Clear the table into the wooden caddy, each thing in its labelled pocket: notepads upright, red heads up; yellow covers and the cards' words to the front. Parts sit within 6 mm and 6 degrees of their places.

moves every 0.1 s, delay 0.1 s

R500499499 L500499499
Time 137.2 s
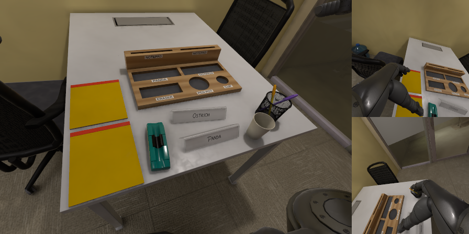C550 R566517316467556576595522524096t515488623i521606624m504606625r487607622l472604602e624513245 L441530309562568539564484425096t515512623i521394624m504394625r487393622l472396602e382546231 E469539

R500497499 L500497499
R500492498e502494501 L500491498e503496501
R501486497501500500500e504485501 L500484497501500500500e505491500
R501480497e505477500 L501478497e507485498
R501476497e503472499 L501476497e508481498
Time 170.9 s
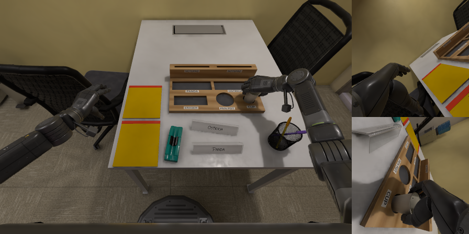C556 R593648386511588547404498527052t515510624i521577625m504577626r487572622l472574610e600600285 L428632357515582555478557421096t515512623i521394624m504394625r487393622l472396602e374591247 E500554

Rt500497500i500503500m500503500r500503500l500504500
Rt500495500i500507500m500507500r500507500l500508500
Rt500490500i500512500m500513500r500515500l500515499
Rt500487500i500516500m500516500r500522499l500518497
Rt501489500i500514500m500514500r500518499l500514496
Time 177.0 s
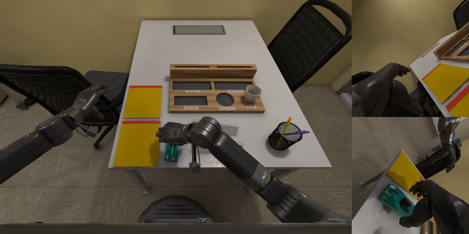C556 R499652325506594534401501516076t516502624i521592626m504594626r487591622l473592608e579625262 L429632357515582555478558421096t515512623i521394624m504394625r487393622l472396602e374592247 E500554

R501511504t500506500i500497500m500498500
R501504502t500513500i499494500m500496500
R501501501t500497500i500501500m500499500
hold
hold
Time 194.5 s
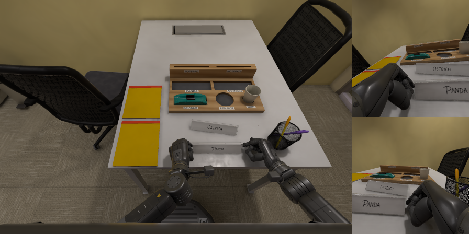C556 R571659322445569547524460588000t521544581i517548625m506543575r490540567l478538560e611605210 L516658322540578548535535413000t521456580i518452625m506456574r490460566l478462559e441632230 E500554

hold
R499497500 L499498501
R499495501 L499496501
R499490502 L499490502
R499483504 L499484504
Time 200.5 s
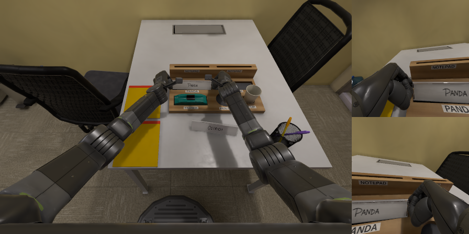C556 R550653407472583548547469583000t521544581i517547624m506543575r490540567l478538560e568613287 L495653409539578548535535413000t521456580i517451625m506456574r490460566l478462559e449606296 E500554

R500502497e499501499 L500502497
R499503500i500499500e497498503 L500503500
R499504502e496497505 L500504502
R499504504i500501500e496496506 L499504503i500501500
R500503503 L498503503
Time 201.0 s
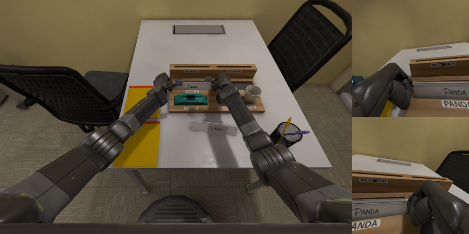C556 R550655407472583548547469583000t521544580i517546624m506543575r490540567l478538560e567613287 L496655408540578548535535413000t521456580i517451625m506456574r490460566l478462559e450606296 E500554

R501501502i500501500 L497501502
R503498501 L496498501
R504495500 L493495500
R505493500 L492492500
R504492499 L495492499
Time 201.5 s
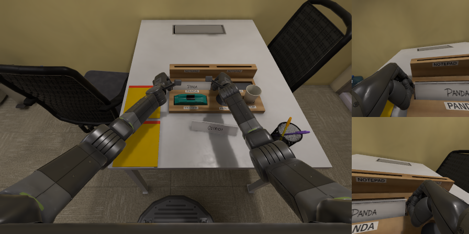C556 R551655408471583548547469583000t521544580i518545624m506543575r490540567l478538560e567612288 L494655409539578548535535413000t521456580i517453624m506456574r490460566l478462559e450605297 E500554

R503492499 L497494499
hold
hold
L500498499
hold
R499497500 L499496499
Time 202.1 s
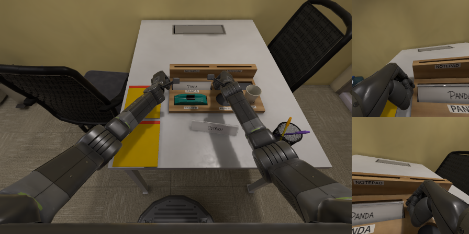C556 R552653408472583547547469583000t521544580i518545624m506543575r490540567l478538560e569612288 L493653409539579548535535413000t521456580i517453624m506456574r490460566l478462559e448605297 E500554

R499493499 L499493499
R500486498 L498488498e489497502
R502479496500500499500 L496481497500501500500e483498502
R503473491501498497500 L492477494501501501500e478501499
R506469482503495495500 L486478488501502502500
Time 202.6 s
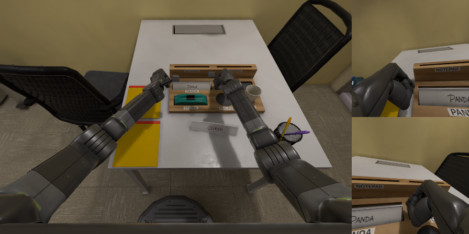C556 R552648408472583548547468583000t521544580i518545624m506543575r490540567l478538560e571612287 L492649409540578548535535413000t521456580i517453624m506456574r490460566l478462559e443605297 E500554

R510467473504493494500 L478480480501503504500
R514467464506490491500 L469484474502504506500
R515469458507488490500 L463490469503505507500
R517471455507487489500e553493465 L459493468503505507500
R517471454507487488500e554485465 L459493467503506507500
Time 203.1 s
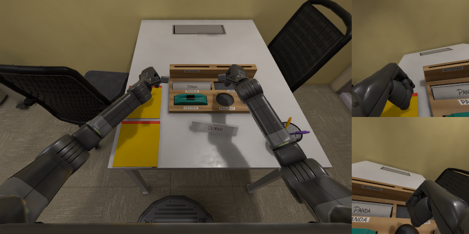C556 R558632393477583551530456585000t521544580i518545624m506543575r490540567l478538560e589615274 L479640399535580548527541413000t521456580i517453624m506456574r490460566l478462559e422608290 E500554

R518471454507487488500e554478464 L458493467503506507500
R517471454506487489500 L459493467503505507500
R518471455507487489500 L459493467503505507500
R518472456507488489500 L459493467503505508500e456481470
R516475461506489490500 L459493467503506508500e458477469
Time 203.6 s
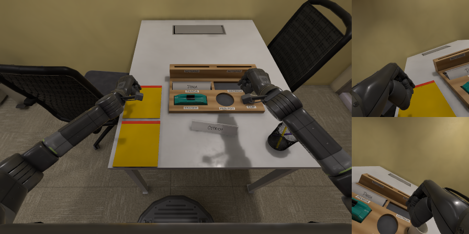C556 R568617370482581556500443582000t521544580i518545624m506543575r490540567l478538560e616603255 L457637382529582550513548413000t521456580i517453624m506456574r490460566l478462559e397605275 E500554

R512479468505491492500 L459494467503506507500e461476467
R508485478503493494500 L458494467503505507500e465475465
R504491488502496497500 L459495467503505507500
R502495496501498499500 L459494468503505507500
R501499499 L458494468503505507500
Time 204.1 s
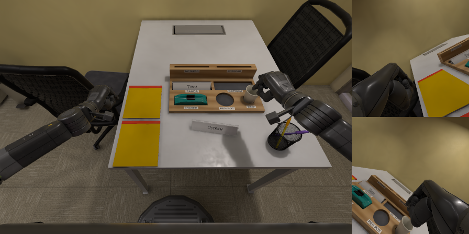C556 R573608356484578560480438576000t521544580i518545624m506543575r490540567l478538560e629588243 L435634365523582552497554416000t521456580i517453624m506456574r490460566l478462559e377593258 E500554

L459494468503505508500
L461494469502505508500
L466495472502505507500
L472496478502504505500
L480499485501502503500
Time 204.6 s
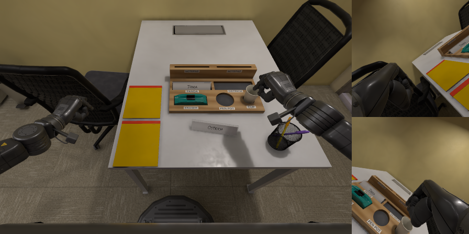C556 R573608356484578560480438575000t521544580i518545624m506543575r490540567l478538560e629587243 L414631349517582555482557420000t521456580i517453624m506456574r490460566l478462559e367579239 E500554

L487499491501501502500
hold
hold
hold
hold
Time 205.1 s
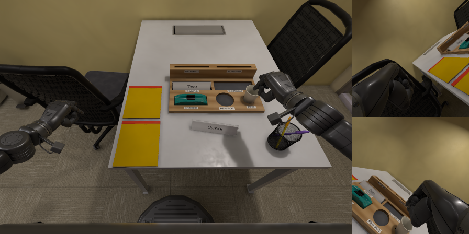C556 R573608356484578560480438575000t521544580i518545624m506543575r490540567l478538560e629587243 L408630344515582556478558421000t521456580i517453624m506456574r490460566l478462559e367578232 E500554

hold
R501500502 L500500501
R502501502 L500501502
hold
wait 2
B501499498
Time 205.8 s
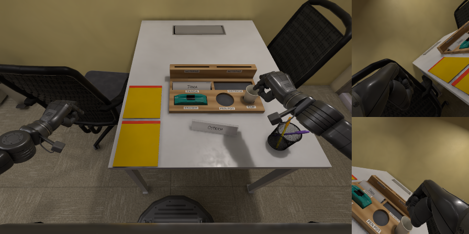C556 R574608356484578560480437575000t521544580i518545624m506543575r490540567l478538560e629587243 L408631345515582556478558421000t521456580i517453624m506456574r490460566l478462559e367579232 E500554

B505491489
B513478472
B521464455
B525455444
B527452440
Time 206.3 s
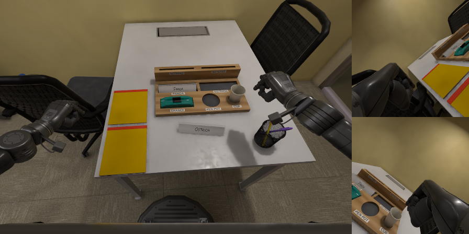C555 R575608357484578561480437575000t521544580i518545624m506543575r490540567l478538560e629587245 L410631346516581556479558421000t521456580i517453624m506456574r490460566l478462559e367578229 E500554

B524457445
B519466457
B512479473
hold
hold
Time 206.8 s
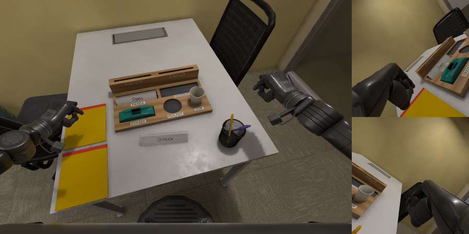C556 R573609355483578560480438576000t521544580i518545624m506543575r490540567l478538560e627587242 L407630344515582555478557421000t521456580i517453624m506456574r490460566l478462559e365578230 E500554

hold
hold
hold
hold
hold
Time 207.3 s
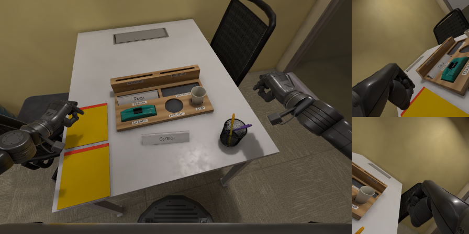C556 R574608356484578560480438575000t521544580i518545624m506543575r490540567l478538560e629587243 L408631345515582556478558421000t521456580i517453624m506456574r490460566l478462559e368579232 E500554

hold
hold
hold
R496502499499501501500 L505500500499498499500
R490506497498501503500 L511501498499497497500
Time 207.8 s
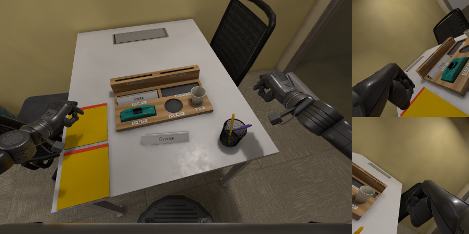C556 R574608356484578560480438576000t521544580i518545624m506543575r490540567l478538560e629587243 L408631345515582556479558421000t521456580i517453624m506456574r490460566l478462559e368578232 E500554

R481511494497502505500 L518502496498494495500
R474515490496504507500 L525504494497491493500
R466520487495505510500 L533505492496489491500
R462522486494505511500 L537506491495488490500
R459524486493506511500 L540506490495486489500
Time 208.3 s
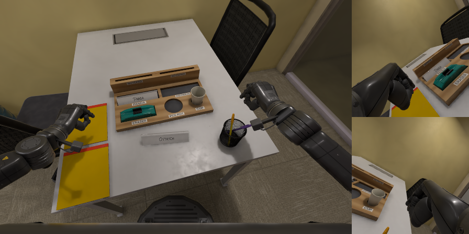C556 R561616351477580556493441581000t521544580i518545624m506543575r490540567l478538560e622600242 L421633341517583554498555416000t521456580i517453624m506456574r490460566l478462559e368581234 E500554

R460524486493506511500 L539506491495486489500
R459524485493506511500e459535490 L540507491495486489500e526543503
R460523485493505511500 L539506491496487489500e530543503
R460523485493505512500 L539506491496487489500e536545501
R460525485493506511500 L539507491495487490500e542545500
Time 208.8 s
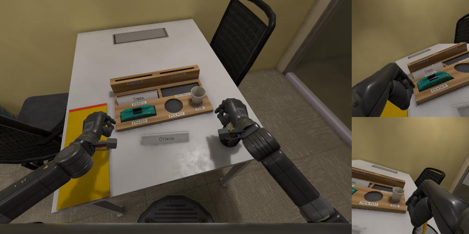C556 R539628343466580549512452587000t521544580i518545624m506543575r490540567l478538560e601619238 L442636336521583551529545416000t521456580i517453624m506456574r490460566l478462559e380601236 E500554

R462525486494506510500 L537508492495487490500e544540499
R467526488495505509500 L533511493496488491500e542533498
R475525491496503507500 L525514494497491493500
R483522494497502505500 L518515496498494495500
R491517498498501503500 L510513499
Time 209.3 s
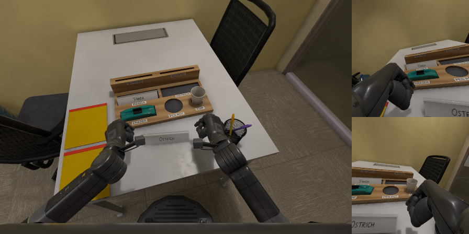C556 R521641336458579545527463589000t521544580i518545624m506543575r490540567l478538560e578629229 L458642332524583550552533421000t521456580i517453624m506456574r490460566l478462559e401620235 E500554

R497512500 L504510500
R500507501 L501506501
L500503501
hold
hold
R501505502 L500506501
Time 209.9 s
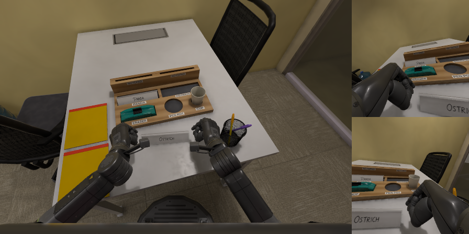C556 R520646336456578544528465589000t521544580i518545624m506543575r490540567l478538560e575630226 L460646332524583550553532421000t521456580i517453624m506456574r490460566l478462559e405622234 E500554

R501512504 L500513502
R501521504 L501521502
R500525503500501501500 L501525501
R500524502 L501523501e504502498
R499517501 L501517501e503502500
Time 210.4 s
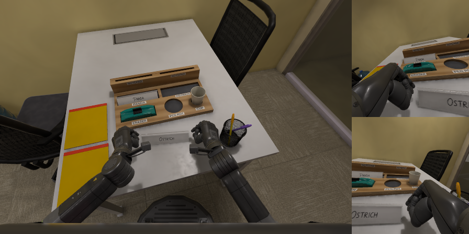C556 R520654337456578545528465589000t521544580i518545624m506543575r490540567l478538560e573630225 L460653332524583550553532421000t521456580i517453624m506456574r490460566l478462559e406623232 E500554

R496510500 L504510501e504502501
R494504500 L507504501
R494501500e498500502 L507500502
R495500500e502500504 L505500502
hold
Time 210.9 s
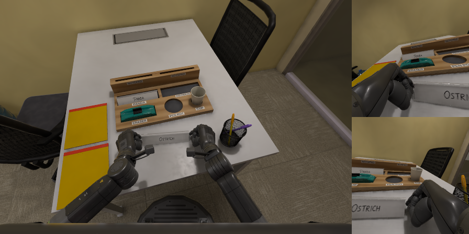C556 R518659337456578545529465589000t521544580i518545624m506543575r490540567l478538560e569631224 L462658332524583550553532421000t521456580i517453624m506456574r490460566l478462559e408624232 E500554

hold
hold
R500498501 L501498501i500498501
R500495501i499503501 L501495501
R500490502 L501490502
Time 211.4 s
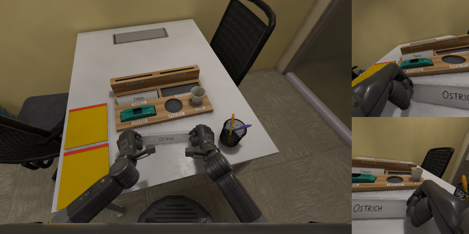C556 R517658337456578545529465589000t521544580i518545624m506543575r490540567l478538560e570631225 L463658332524583550553532421000t521456580i517452625m506456574r490460566l478462559e409624232 E500554

R501484504i499503501 L501484503500499500500
R503477509i499503501 L502476508
R504470516500499500500i499503501 L504470514
R505466524499498500500 L506466521499499500500e507503527
R507464531499498500500 L507464527499498500500i499501500e512504534
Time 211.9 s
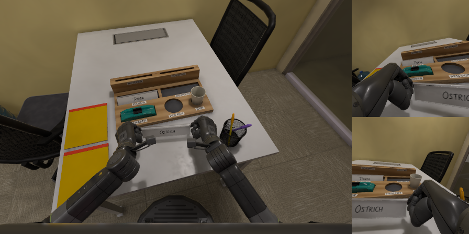C555 R518647341456578544528465589000t521544581i517549625m506543575r490540567l478538560e573631230 L464647336524583550554532422000t521456580i517451625m506456574r490460566l478462559e410625236 E500554

R508465535500498500500 L509464531500498500500e516504537
R509465537500498500500 L509465533500497500500e520503539
R510467539500497500500i500499500 L510468534e522500541
R510470541500497500500 L511470536500498500500e523497541
R510476543500497500500i500498499 L511476538500497500500e523495540
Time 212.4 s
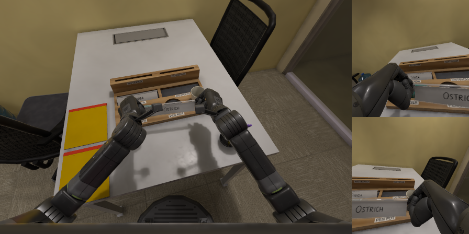C556 R523629360454578542524465591000t521544581i517550625m506543575r490540567l478538560e580627253 L468629352522584550557531424000t521456580i517453624m506456574r490460566l478462559e419626255 E500554

R510481545 L511481540500497500500e523492539
R511487548500497500500i500498499 L512487542500497500500e524491537
R511492550500497500500i500498499 L513491543501497500500e518485539
R512495550501497500500 L513495544501497500500e507477543
R510498548501497500500i500499500 L512498543501497500500e505474541
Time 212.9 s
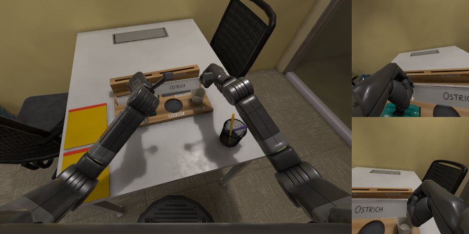C556 R528622384452579539519466592000t521544581i517547624m506543575r490540567l478538560e584617275 L475622374519584552561531427000t521456580i517453624m506456574r490460566l478462559e430622275 E500554

R509505543500497500500 L510505538500497500500e512480530
R508514537500498500500i500499500 L509514532500498500500e518488519
R506526529501499500500i500498499 L508525525500498500500i499498500e517495510
R504535522501499500500i500499500 L506534520e516498505
R502540516 L504539515501499499500e514500501
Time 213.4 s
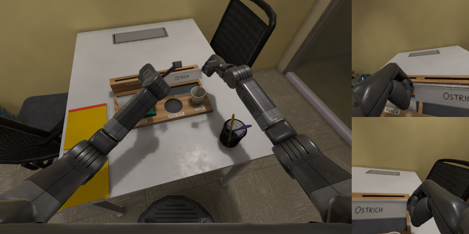C556 R533630404450578537515466593000t521544581i517546624m506543575r490540567l478538560e582606290 L480630392516584552564531430000t521456580i517453624m506456574r490460566l478462559e436612289 E500554

R501540513500499500500i500499500 L503538511501499499500i499497501e514500501
R500535509i500499500 L502534507
R501527505i500501500 L502526504i499497501
R500516501i500501500 L500515502
R501509500i500501500 L500508500
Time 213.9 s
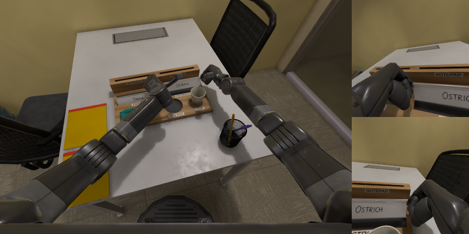C556 R534648410450578537514466593000t521544581i517547624m506543575r490540567l478538560e576601296 L481647397516583553565531431000t521456580i517450625m506456574r490460566l478462559e443613289 E500554

R499502499i499502501 L499502499i500501500
Ri499503501
L499499499i500502499
Ri500497499
Ri500499500 Li500502499
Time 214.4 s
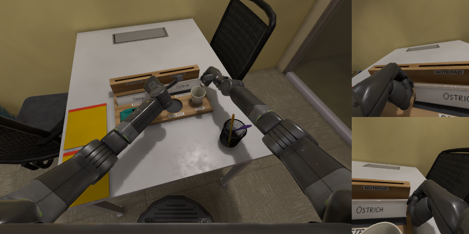C556 R534649411450578537514466593000t521544581i517548625m506543575r490540567l478538560e575600297 L481649397516583553565531431000t521456580i517451625m506456574r490460566l478462559e444613289 E500554

Li500503499
L500498498i500502499
L500497498i500502499
Li500501500
hold
